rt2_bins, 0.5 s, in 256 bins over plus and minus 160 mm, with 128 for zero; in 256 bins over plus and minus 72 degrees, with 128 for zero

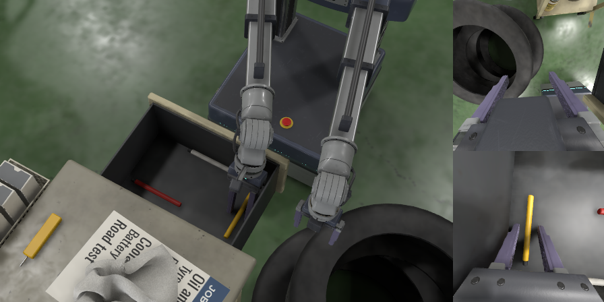R 798 168 809, 38 6 -92, 1 -100 -7, 35. L 746 344 790, 0 0 -100, 0 -100 0, 80. Camera 1315 418 2174, -42 -23 -88, -49 87 0

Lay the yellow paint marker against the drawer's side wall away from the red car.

0 128 117 135 149 127 128 142 128 128 128 128 128 128 0
